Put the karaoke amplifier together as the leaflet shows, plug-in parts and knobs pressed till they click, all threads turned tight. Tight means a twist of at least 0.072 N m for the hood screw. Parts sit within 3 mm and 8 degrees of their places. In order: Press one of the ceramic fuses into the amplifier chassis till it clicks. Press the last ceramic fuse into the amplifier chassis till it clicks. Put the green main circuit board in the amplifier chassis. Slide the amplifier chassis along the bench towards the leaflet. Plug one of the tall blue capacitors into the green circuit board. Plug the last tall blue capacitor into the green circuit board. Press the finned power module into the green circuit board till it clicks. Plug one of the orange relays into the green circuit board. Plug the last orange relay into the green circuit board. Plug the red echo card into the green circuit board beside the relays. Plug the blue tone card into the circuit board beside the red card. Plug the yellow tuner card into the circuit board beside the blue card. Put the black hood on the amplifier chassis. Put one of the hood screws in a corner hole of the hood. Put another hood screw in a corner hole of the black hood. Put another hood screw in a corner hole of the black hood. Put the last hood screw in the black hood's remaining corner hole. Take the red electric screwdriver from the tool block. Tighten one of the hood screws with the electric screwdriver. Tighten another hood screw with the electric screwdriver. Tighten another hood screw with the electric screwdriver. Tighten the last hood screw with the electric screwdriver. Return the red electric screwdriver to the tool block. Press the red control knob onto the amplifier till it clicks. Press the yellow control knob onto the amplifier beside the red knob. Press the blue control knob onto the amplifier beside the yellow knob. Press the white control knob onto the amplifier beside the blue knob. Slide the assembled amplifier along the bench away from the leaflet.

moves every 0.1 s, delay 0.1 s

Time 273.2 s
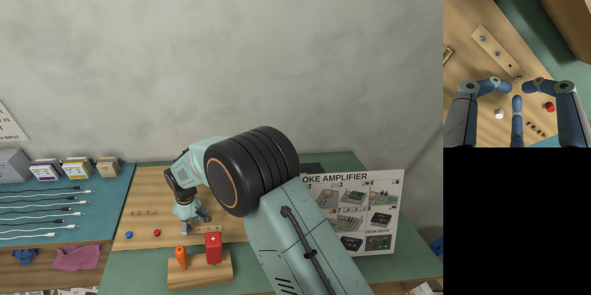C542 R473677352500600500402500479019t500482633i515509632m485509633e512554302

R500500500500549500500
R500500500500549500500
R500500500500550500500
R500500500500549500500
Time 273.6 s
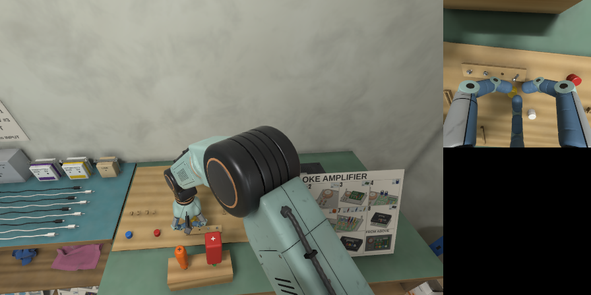C542 R473677352500600500419500559019t500482633i515509632m485509633e512554302

R500500500500549500500
R501502500500546500500
R503508499500528500500
R505514498
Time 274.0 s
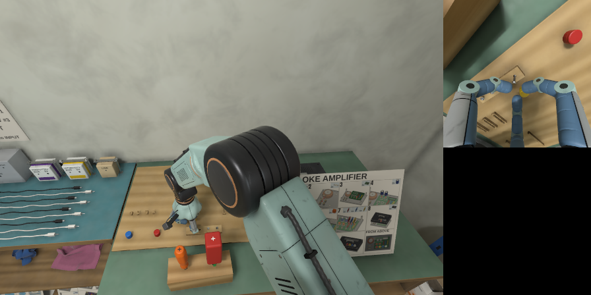C542 R473678352500600500466500594019t500482633i515509632m485509633e512555303

R504514499500501500500
R502511500
R501510500
R500509500t500504500i497498500m503498500
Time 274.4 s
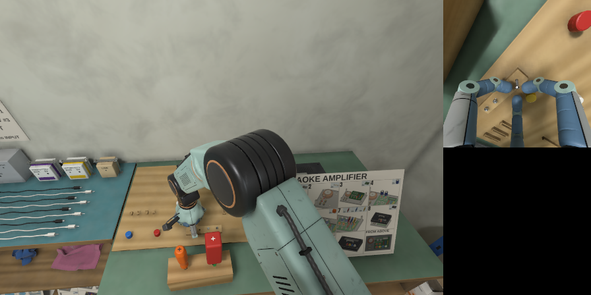C542 R475683351500600500470500595019t500482633i515509632m485509633e512558304

Rt500502499i498498499m503498498
R500501500t500503500i497498500m503498500
Rt500502499i498499499m503499499
Rt500502501i499500501m501500501
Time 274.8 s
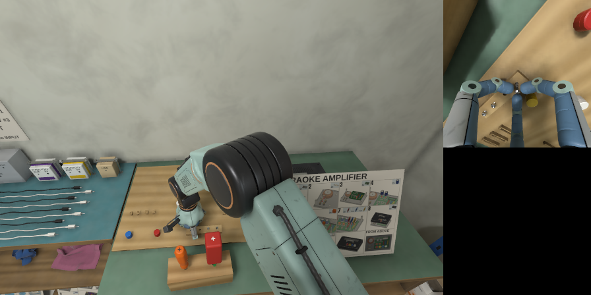C542 R475685351500600500469500595012t500485632i512507632m488507632e512559305

Rt500501499i498499499m502499499
Rt500500501i500500501m500500501
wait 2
R499500499
R497500498
R497500497
